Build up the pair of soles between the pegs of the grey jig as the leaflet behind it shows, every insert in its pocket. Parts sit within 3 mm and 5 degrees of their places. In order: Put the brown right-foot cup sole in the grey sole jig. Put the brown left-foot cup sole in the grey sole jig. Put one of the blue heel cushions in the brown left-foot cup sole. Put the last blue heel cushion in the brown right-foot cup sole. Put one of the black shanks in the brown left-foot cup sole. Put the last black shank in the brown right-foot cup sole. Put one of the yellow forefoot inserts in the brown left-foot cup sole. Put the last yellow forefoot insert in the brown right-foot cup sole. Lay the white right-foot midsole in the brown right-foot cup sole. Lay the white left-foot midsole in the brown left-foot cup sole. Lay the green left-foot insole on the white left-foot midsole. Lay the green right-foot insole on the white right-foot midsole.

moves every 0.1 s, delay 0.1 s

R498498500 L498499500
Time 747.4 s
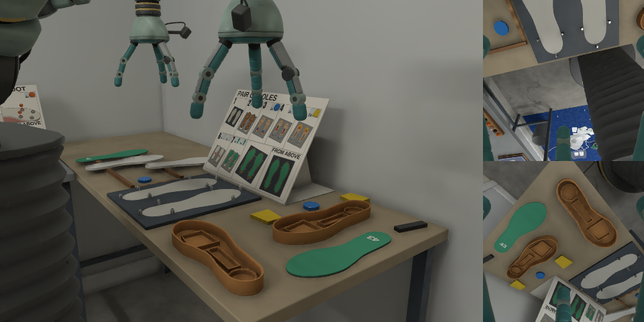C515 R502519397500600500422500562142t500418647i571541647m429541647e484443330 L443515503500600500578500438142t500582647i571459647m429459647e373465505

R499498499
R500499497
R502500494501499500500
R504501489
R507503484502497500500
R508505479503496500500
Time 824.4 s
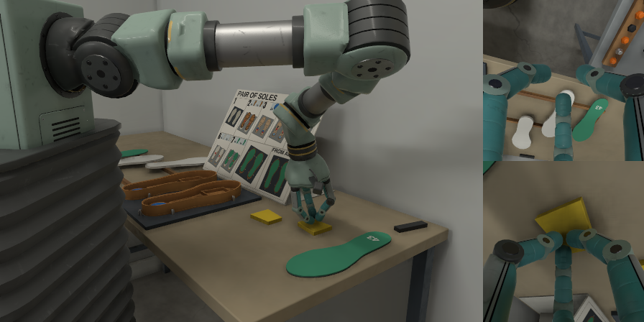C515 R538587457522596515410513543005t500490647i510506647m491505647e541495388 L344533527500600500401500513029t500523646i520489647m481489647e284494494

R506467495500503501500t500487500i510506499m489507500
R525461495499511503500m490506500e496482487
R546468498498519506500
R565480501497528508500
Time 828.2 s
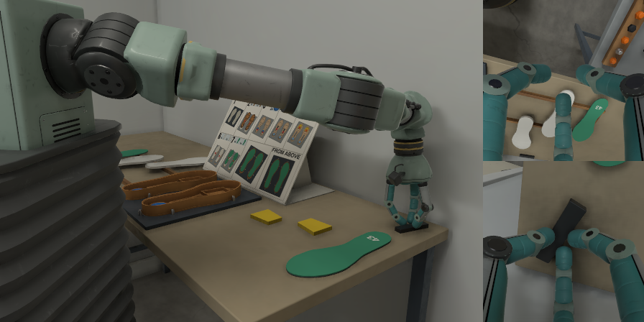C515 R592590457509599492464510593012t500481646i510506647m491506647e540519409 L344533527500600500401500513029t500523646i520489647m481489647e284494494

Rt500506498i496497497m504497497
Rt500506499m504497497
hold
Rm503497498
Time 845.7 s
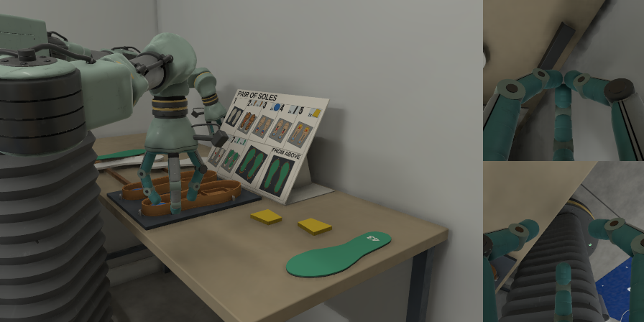C515 R468562419500600500426499433056t500464647i531518647m469518647e444512353 L483580629530593520488483598004t500510646i509495647m492495647e401507596

L503502501501500499500
hold
hold
hold
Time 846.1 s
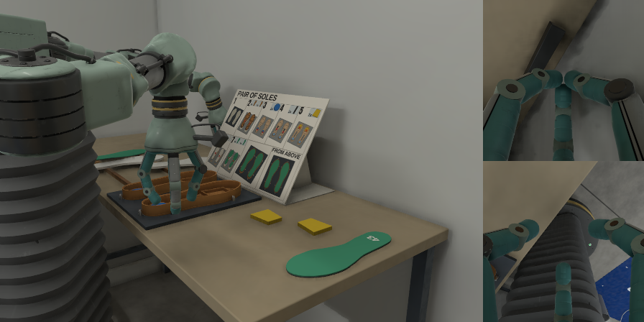C515 R468562419500600500426499433056t500464647i531518647m469518647e444512353 L485581630530593521488482598004t500510646i509495647m492495647e402507595

hold
hold
hold
L500498498
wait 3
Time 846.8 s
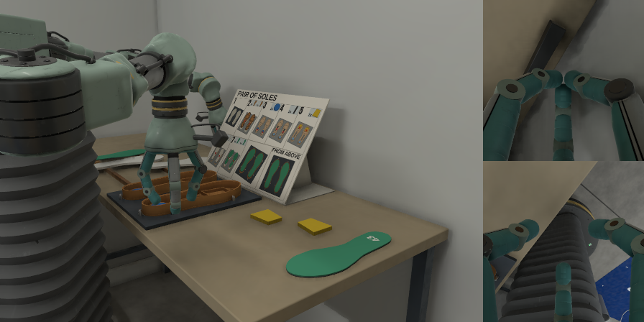C515 R468562419500600500426499433056t500464647i531518647m469518647e444512353 L485582630530593521488482598004t500510646i509495647m492495647e403507595

hold
L496507497
L494516496501499500500
L495518497
L497514498
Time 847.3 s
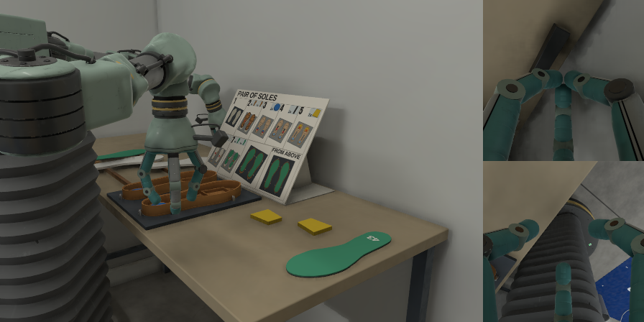C515 R468562419500600500426499433056t500464647i531518647m469518647e444512353 L484585629530593521487482597004t500510646i509495647m492495647e402508595

L500508500
L500505500
hold
hold
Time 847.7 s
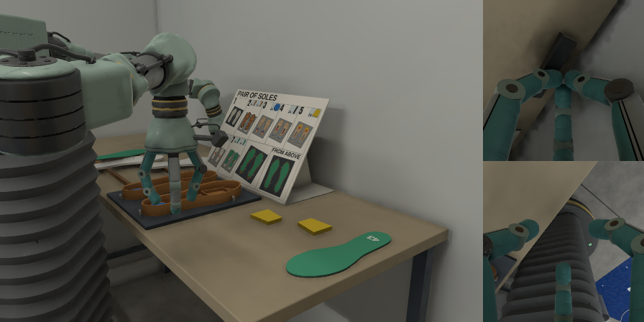C515 R468562419500600500426499433056t500464647i531518647m469518647e444512353 L485588629530593522487481597003t500510646i509495646m492495647e403509595

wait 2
L498499498
L496499497
L493499496i500499501
L489499494
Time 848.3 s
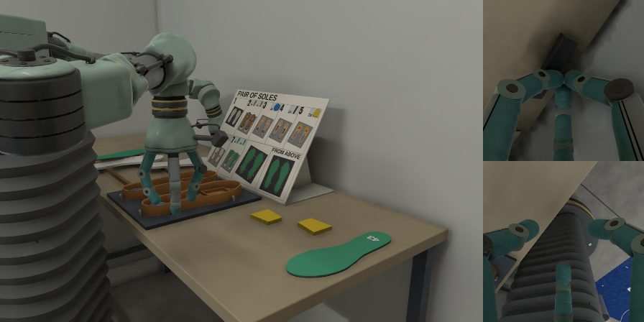C515 R468562419499600500426499433056t500464647i531518647m469518647e444512353 L484588629530593522487481597003t500510646i508496646m492495647e403509595

L485499492
L482499491i502498501
L480499490i503498501
L480498490
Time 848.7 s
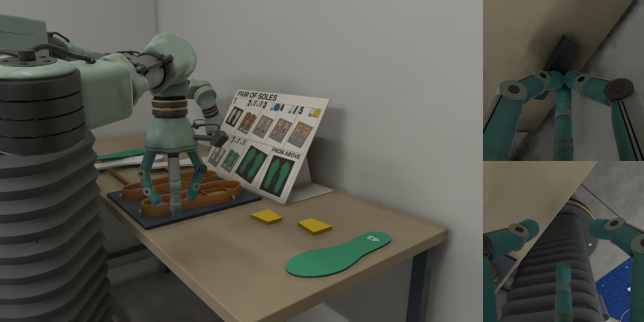C515 R468562419500600500426499433056t500464647i531518647m469518647e444512353 L480588627530593522487481597003t500510646i507496646m492495647e398508597

L485493492
L491488495i504498502
L496487497
Li500501500
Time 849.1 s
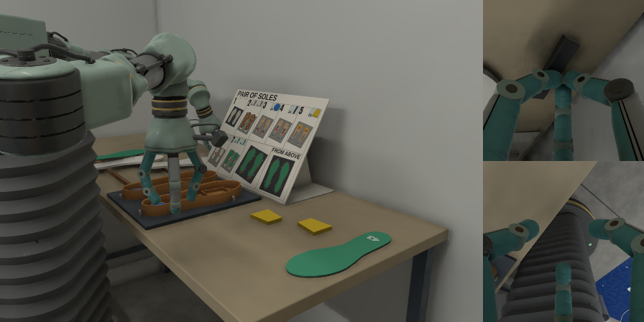C515 R468562419500600500426499433056t500464647i531518647m469518647e444512353 L476587625530593522487481597005t500510646i510494647m492495647e393506598

hold
hold
hold
L496488497500504501500t500504500i503498499m496498499
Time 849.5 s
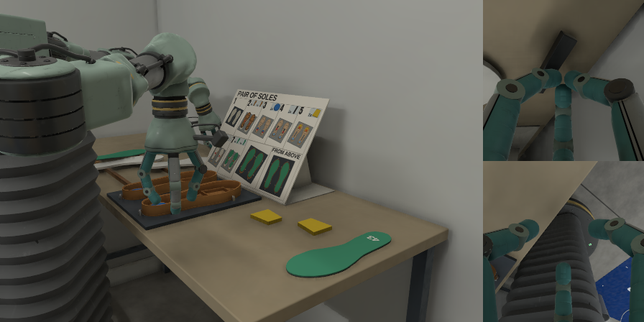C515 R468562419499600500426499433056t500464647i531518647m469518647e444512353 L476585625530593522487481597004t500510646i509495647m492495647e393506598

L493479495501509504500t500513501i510494500m489494500
L493477494503521509500t500512500i510494500m489494500
L494482495504532513500
L497489497504541516500
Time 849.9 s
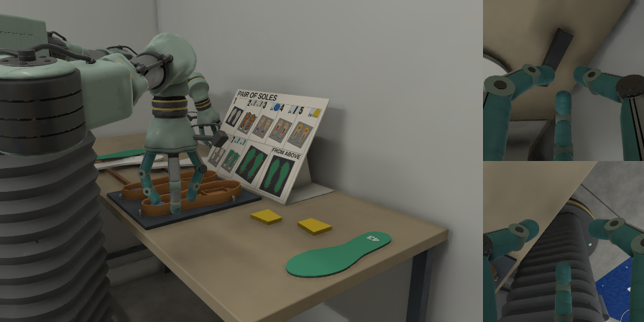C515 R468562419500600500426499433056t500464647i531518647m469518647e444512353 L474580624527594519505479598027t500522647i518490647m482489647e392504598

L499492498503546517500t500501500
L499495498502548517500
L499498498502548516500
L499503498501545514500
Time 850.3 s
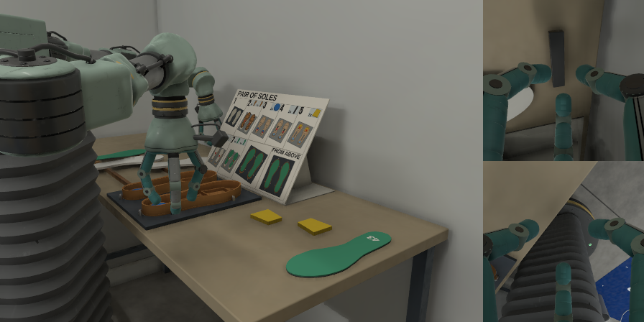C515 R468562419499600500426499433056t500464647i531518647m469518647e444512353 L474579623517598511554482582029t500523647i520489647m480489647e397505597

L500507499500540511500
L500506500499528508500
hold
L499500499
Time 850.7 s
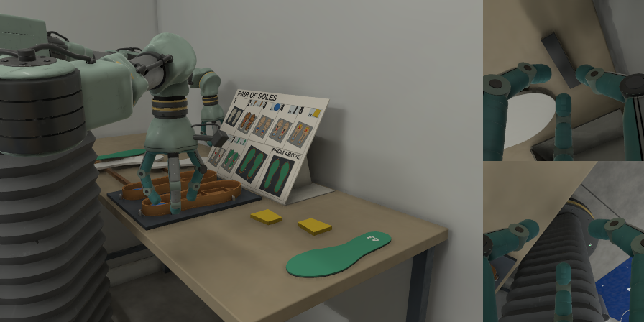C515 R468562419500600500426499433056t500464647i531518647m469518647e444512353 L474581623509599506581489558029t500523647i520489647m480489647e403507595

hold
hold
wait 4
L498499500
hold
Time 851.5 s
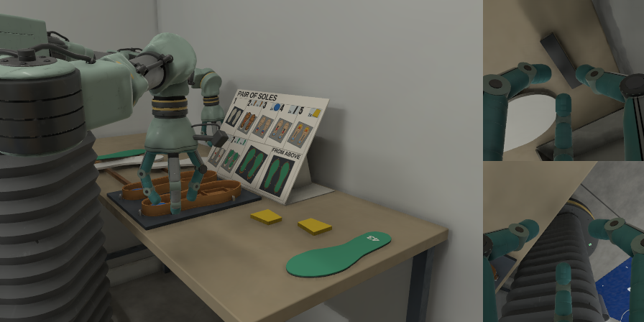C515 R468562419500600500426499433056t500464647i531518647m469518647e444512353 L474581623509599506581489557029t500523647i520489647m480489647e404507595

hold
hold
L499498499
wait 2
L499508498
L499517498501501500500
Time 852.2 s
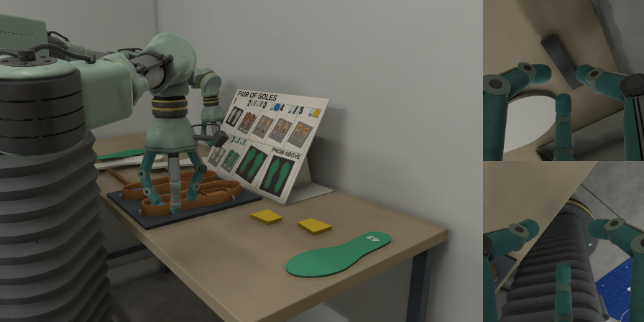C515 R468562419500600500426499433056t500464647i531518647m469518647e444512353 L474582623509599506581489557029t500523647i520489647m480489647e404507595

L500522498
L500521499
L500513500
hold
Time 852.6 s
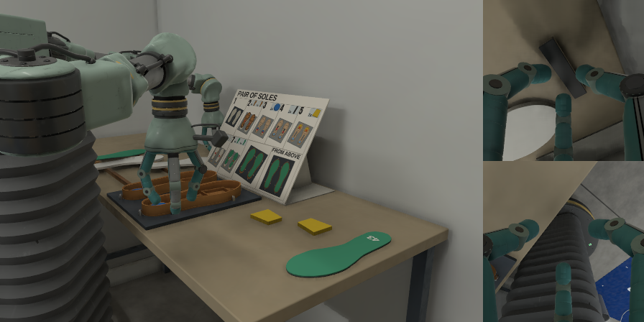C515 R468562419500600500426499433056t500464647i531518647m469518647e444512353 L474588623509599506582489556029t500523647i520489647m480489647e406510594

L499501499
hold
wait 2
Lt500496500i496502500m504502500
Lt500495500i495503500
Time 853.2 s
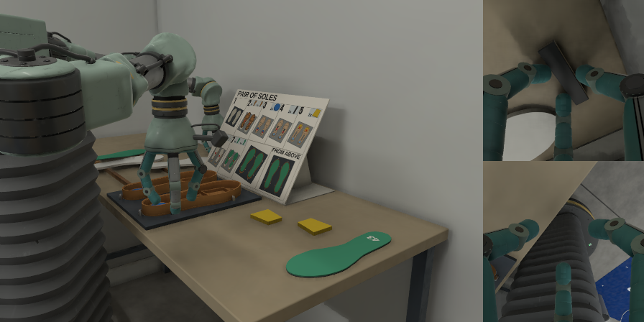C515 R468562419500600500426499433056t500464647i531518647m469518647e444512353 L474590623509599506582489556029t500523647i520489647m480489647e406510594

Lt500495500m504503500
Lt500495500i495503500m505503500
Lt500499500i495503500
Lt500501500i495503500m505503500
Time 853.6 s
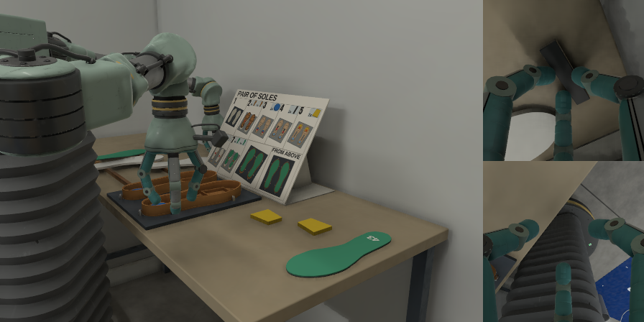C515 R468562419500600500426499433056t500464647i531518647m469518647e444512353 L474590623509599506582489556018t500517647i514492647m485491647e406510594

Li494503500m505503500
Lt500499500i498501499m501501499
Lt500494498i495503496m505503497
Lt500493498i494504496m505503497
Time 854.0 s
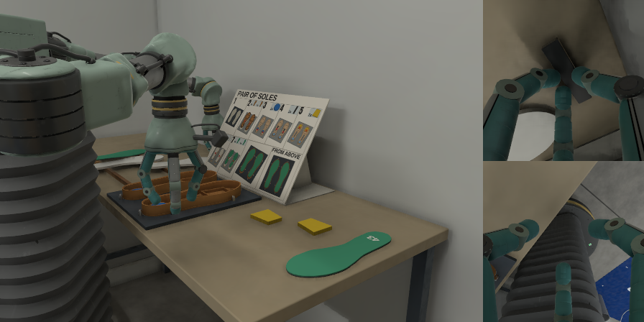C515 R468562419500600500426499433056t500464647i531518647m469518647e444512353 L474590623509599506582489556012t500518647i510494647m489494647e406510594

hold
Li497503498
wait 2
L498495499
L498489498
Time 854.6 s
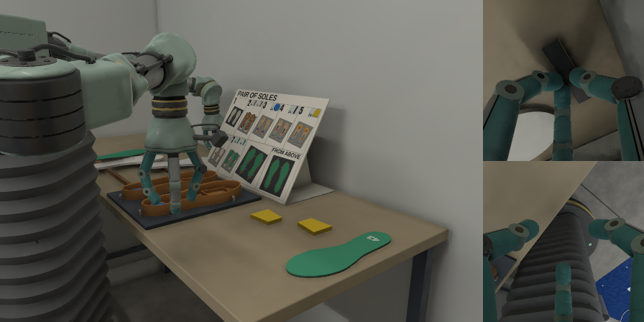C515 R468562419500600500426499433056t500464647i531518647m469518647e444512353 L474589623509599506582489556007t500516647i507494645m492494645e406510594

L496473497
L495457496500501500500
L493440495500503500500
L493431492500507500500
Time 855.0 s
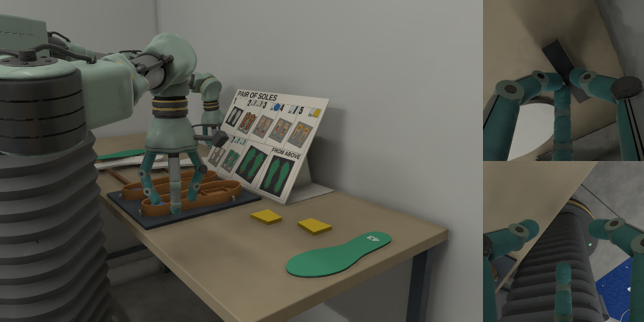C515 R468562419499600500426499433056t500464647i531518647m469518647e444512353 L473582623509599506582489556007t500516647i507494645m492494645e402506595

L492427486500511501500
L491429477500515501500
L491439462500518501500
L490451448500520501500
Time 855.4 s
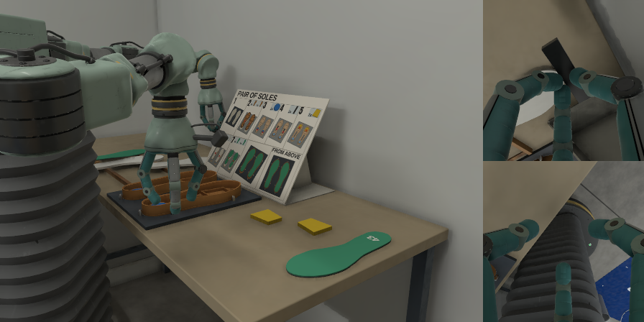C515 R468562419500600500426499433056t500464647i531518647m469518647e444512353 L471560618509599505588489546007t500516647i506494645m492494645e396500597

L491468435499522502500
L491481428499523502500
L493491424499523502500
L493496423499523501500
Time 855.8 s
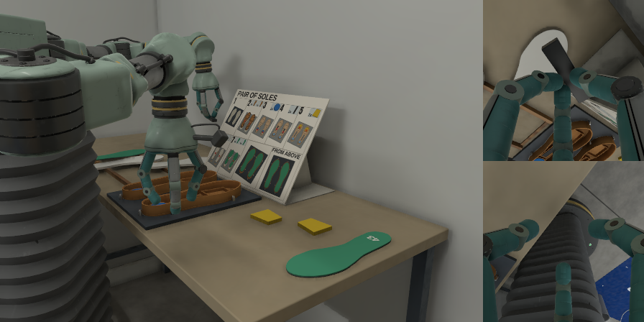C515 R468562419499600500426499433056t500464647i531518647m469518647e444512353 L469550599509600503597490524007t500516647i506494645m492494645e393499598

Re501501501 L493498423499523501500e509497498
L492498423499523501500
L492498423499523501500
L492498422499523500500
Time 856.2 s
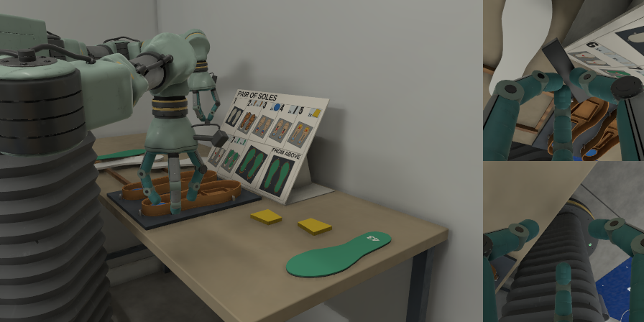C515 R468562419499600500426499433056t500464647i531518647m469518647e444513353 L467550576509600501600491500007t500516647i506494645m492494645e396499597

L493499422499523500500
L493499422499523500500
L493499423499523500500e540496485
L492498423499523500500e544494482
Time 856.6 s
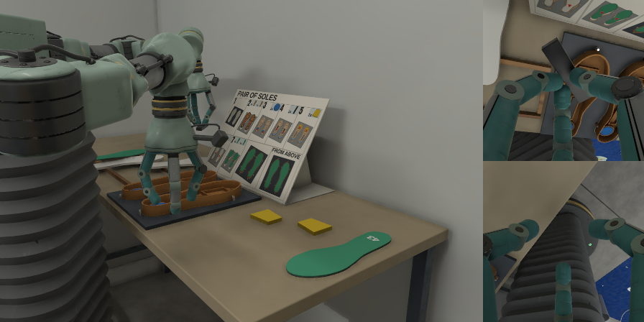C515 R468562419499600500426499433056t500464647i531518647m469518647e444513353 L465550552508600498597492476007t500516647i506494645m492494645e405498594

L492498423499523500500
L492498423499523500500
L493499423499523499500
L493500423499523499500
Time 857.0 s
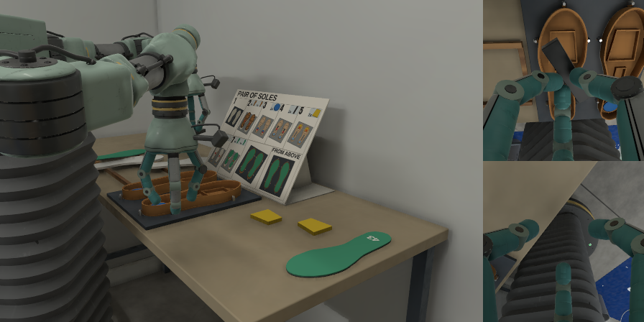C515 R468562419499600500426499433056t500464647i531518647m469518647e444513353 L463550528508600496588491453007t500516647i506494645m492494645e420496587

L493504424499523499500
L494512426499523499500
L495527434499522499500
L497541444499520499500
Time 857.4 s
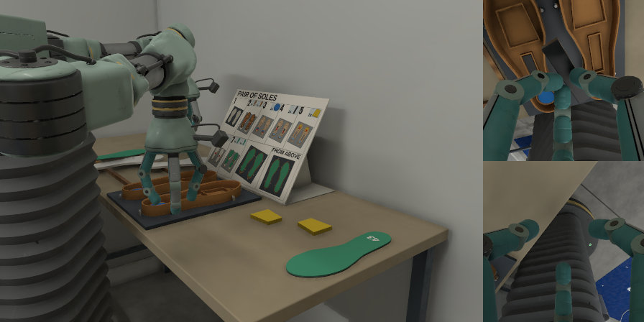C515 R468562419500600500426499433056t500464647i531518647m469518647e444513353 L461552505507600494573490433007t500516647i506494645m492494645e437498574

L500555459499516499500
L502562473499512499500
L502560484
L501551492499504499500
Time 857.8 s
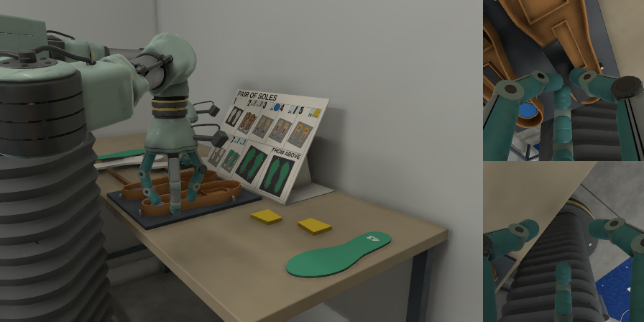C515 R468562418500600500426499432056t500464647i531518647m469518647e444513353 L461569492507599492561490421007t500516647i506494645m492494645e445508565

L501534496
hold
hold
hold
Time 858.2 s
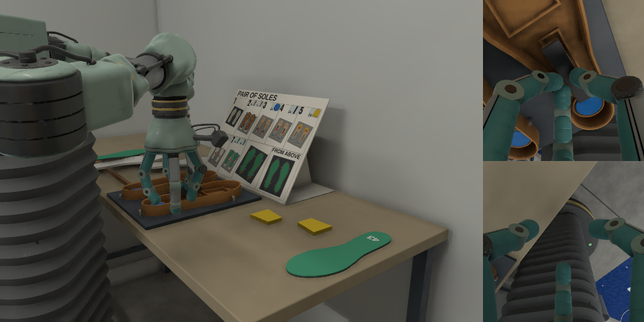C515 R468562419500600500426499433056t500464647i531518647m469518647e444513353 L462580491507599491559489420007t500516647i506494645m492494645e445514564

hold
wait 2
L499503499501501502500
L499507499501502503500
L499507499
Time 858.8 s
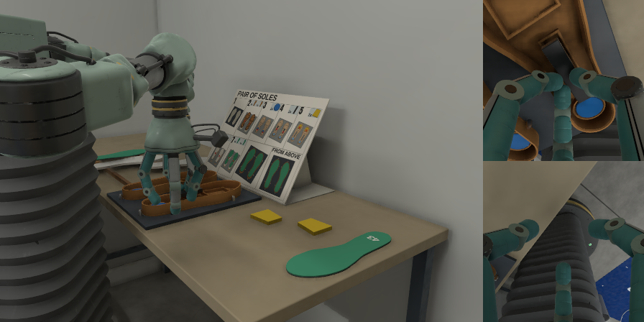C515 R468562418500600500426499433056t500464647i531518647m469518647e444513353 L462581490505600492558490419007t500516647i506494645m492494645e445514564

L499504499501501502500
hold
hold
hold
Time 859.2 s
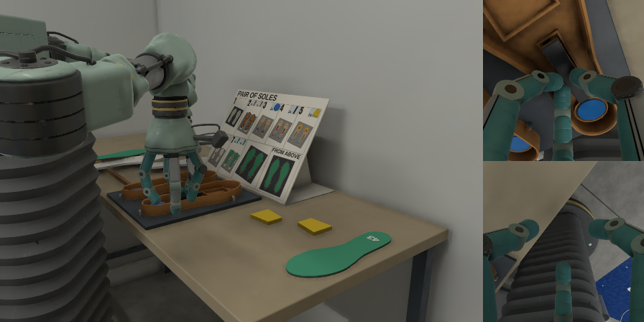C515 R468562418500600500426499433056t500464647i531518647m469518647e444513353 L462582490504600492558492419007t500516647i506494645m492494645e445515563

L499500500
L499502500
L499505500
L499508500
L499507500
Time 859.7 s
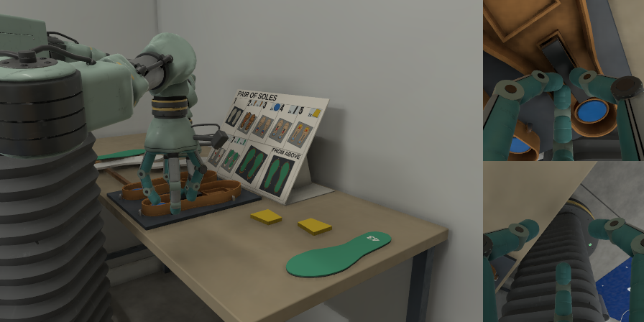C515 R468562418500600500426499433056t500464647i531518647m469518647e444513353 L462584490504600492558492419007t500516647i506494645m492494645e445516563

hold
hold
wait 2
Lt500496498i499503499m501502499
Lt500499499i503500501m497500500
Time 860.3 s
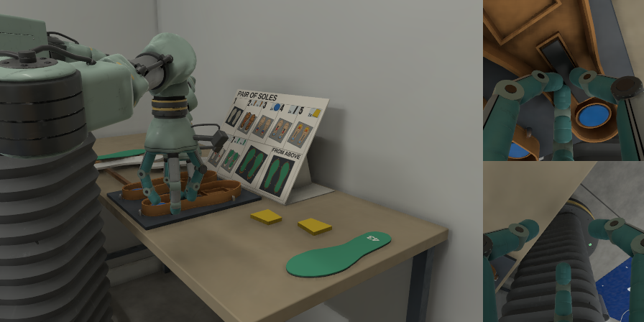C515 R468562418500600500426499433056t500464647i531518647m469518647e444513353 L462585490504600492558492419007t500516647i507494645m492494645e445517563

Lt500502500i508497502m493497501
Lt500503500i510496502m492496502
Lm493497501
hold
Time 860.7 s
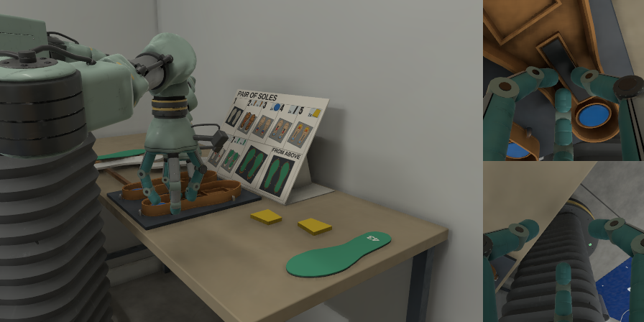C515 R468562418500600500426499433056t500464647i531518647m469518647e444513353 L462585490504600492558492419019t500518647i515491646m485492646e445516563

Li503499500
hold
L499497500
L499493500i500500501
L498483501i499500500m500499501
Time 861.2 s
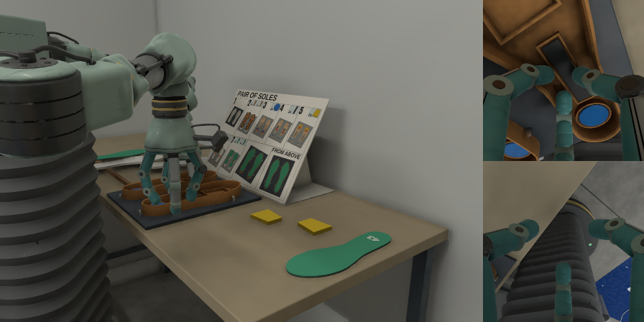C515 R468562418499600500426499433056t500464647i531518647m469518647e444513353 L462585491504600492558492419022t500519647i517490647m483491646e445516563

L498471502i499500500
L498468502
L498475501
hold
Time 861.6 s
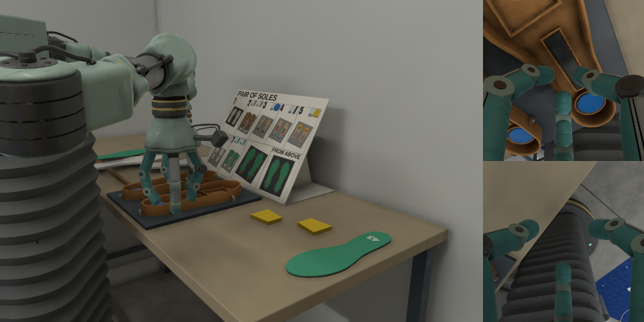C515 R468562418500600500426499433056t500464647i531518647m469518647e444513353 L461577491504600492558491419022t500519647i517490647m483490647e445511564

hold
hold
hold
L514497494500496500500t500504500i503498500m497498500
L529495488500491501500t500512500i511494500m490494500
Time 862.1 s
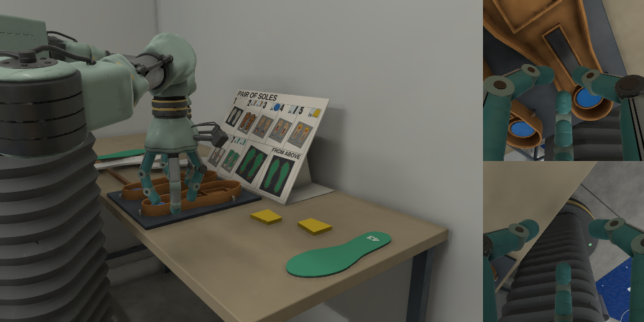C515 R468562418499600500426499433056t500464647i531518647m469518647e444513353 L461576491504600492558492419022t500519647i517490647m483490647e445511564

L546495480500480502500t500516500i514492500m486492500
L557496476501469503500
L563497473502460504500
L565497472502456504500
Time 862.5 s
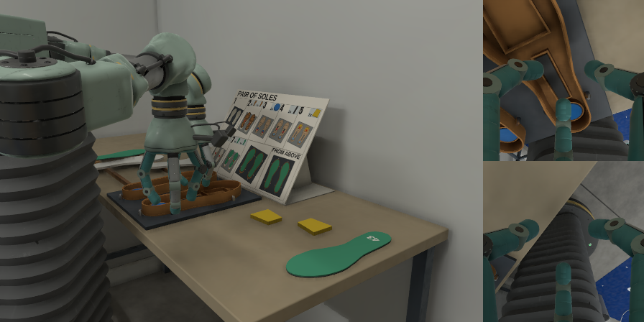C515 R468562419500600500426499433056t500464647i531518647m469518647e444513353 L475575486503600493574494433052t500535647i529483647m471483647e452511554

L565498472503454503500
L565499472503454502500
L564501473503456501500
L560505474503460501500
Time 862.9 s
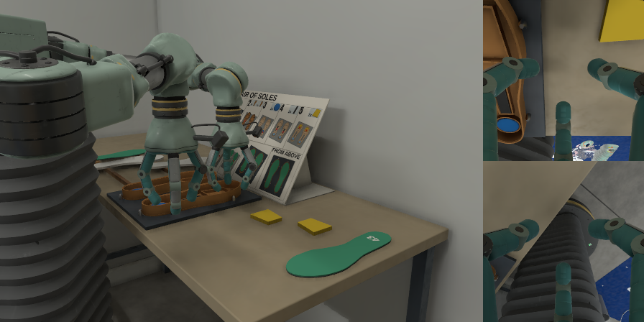C515 R468562418500600500426499433056t500464647i531518647m469518647e444513353 L498575476500600498598499481055t500536647i531482647m469482647e460512536

L549512480502470500500
L535518485501480500500
L519516493
L508510497
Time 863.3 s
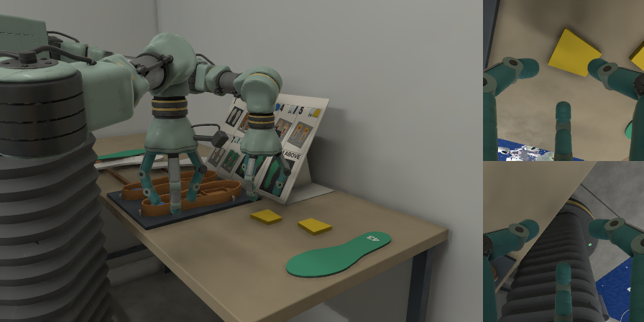C515 R468562418500600500426499433056t500464647i531518647m469518647e444513353 L511579470499600500600501508055t500536647i531482647m469482647e463514521

hold
hold
hold
hold
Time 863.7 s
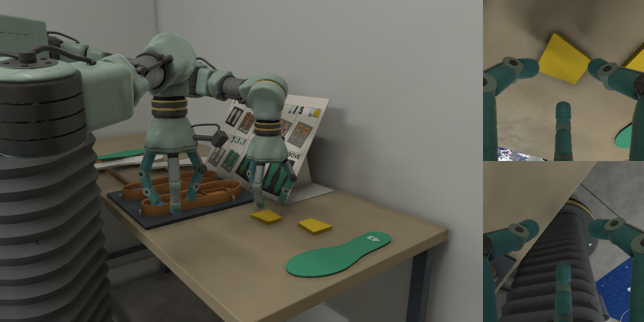C515 R468562418500600500426500433056t500464647i531518647m469518647e444513353 L512581470500600500600500510055t500536647i531482647m469482647e463515520

hold
hold
L499499502
hold
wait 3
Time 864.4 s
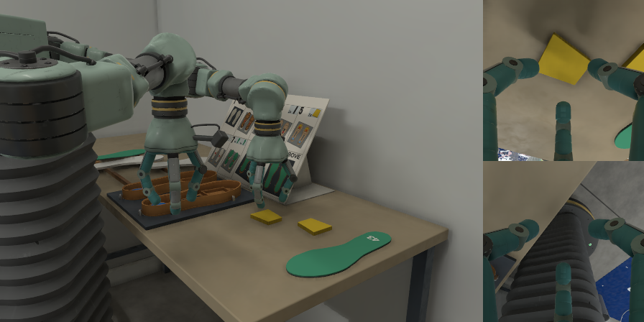C515 R468562418500600500426499433056t500464647i531518647m469518647e444513353 L513581470500600500600500509055t500536647i531482647m469482647e463515520

L498509500
L499519500501500500500
L498525500
L499523500
L498515501
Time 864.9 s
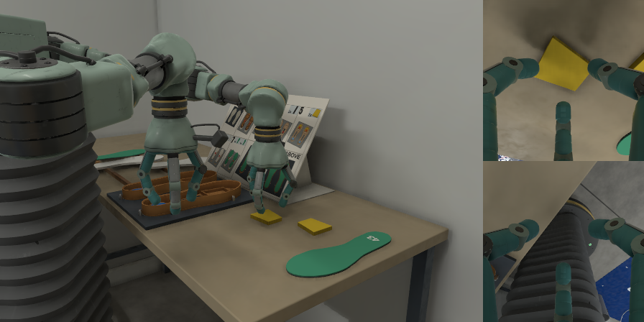C515 R468562418500600500426499433056t500464647i531518647m469518647e444513353 L513586470500600500600500509055t500536647i531482647m469482647e462519519

hold
L498502501
hold
hold
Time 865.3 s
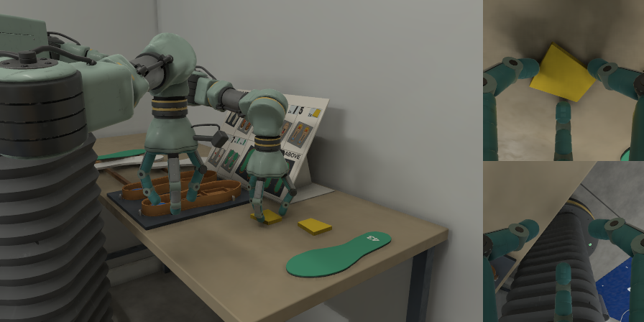C515 R468562418500600500426500433056t500464647i531518647m469518647e444513353 L513589470500600500600500510055t500536647i531482647m469482647e462520519

Lt500496500i496502500m505503500
Lt500488500i490506500m511506500
Lt500497499i496503499m505503498
Lt500499500i499501500m502501499
Lt500496499i494503498m506504498
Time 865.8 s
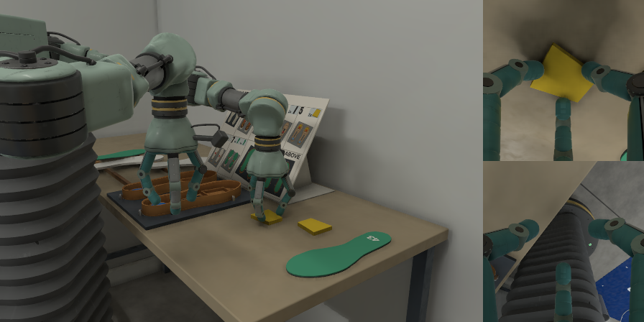C515 R468562418500600500426500433056t500464647i531518647m469518647e444513353 L513589470500600500600500509042t500530646i525486646m476485646e462520519

Lt500494499i493504498m507505498
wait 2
L499495500
L498489501
L496474504500498500500
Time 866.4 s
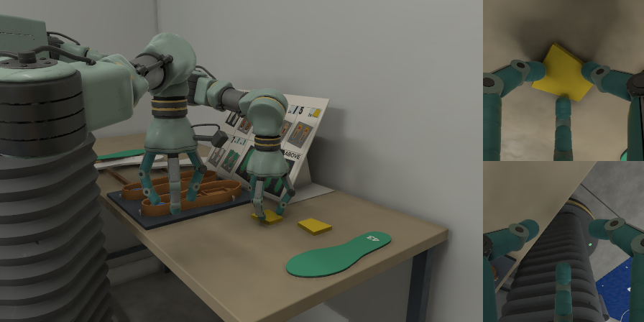C515 R468562418499600500426499433056t500464647i531518647m469518647e444513353 L513588470500600500600500509041t500529647i525486646m476486647e462519519

L490461510500494500500
L479458523500484500500
L466464538500472500500
L456477551500462500500
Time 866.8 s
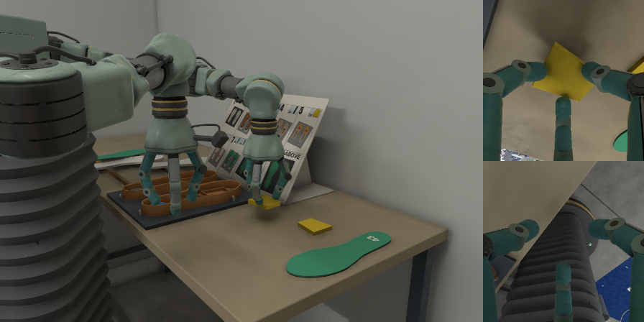C515 R468562418500600500426500433056t500464647i531518647m469518647e444513353 L508577475500600501597500522040t500529647i524487646m476486647e462513529

L450487557499455500500
L448495560499452500500
L448498560500451501500
L447499560500450501500
